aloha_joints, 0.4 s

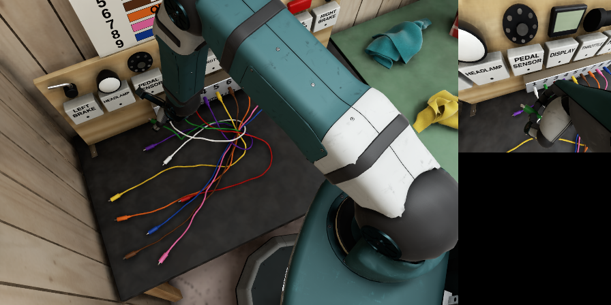R joints 23 64 102 -14 76, 590 -180 173, 45 45 -77, 12 -89 -44, 1, tips 18 35 106, 19 56 108, 6 46 62. Torso joints 935. Base. Camera 188 181 990, 21 -39 -90, -92 -39 -4
[0.393, 1.118, 1.777, -0.237, 1.328, 0.01, 0.018, 0.035, 0.106, 0.019, 0.056, 0.108, 0.006, 0.046, 0.062, 0.935, 0.000, 0.000, 0.000]

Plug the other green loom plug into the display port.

[0.461, 1.094, 1.769, -0.109, 1.556, 0.00, 0.018, 0.041, 0.102, 0.020, 0.050, 0.104, 0.006, 0.046, 0.062, 0.935, 0.000, 0.000, 0.000]
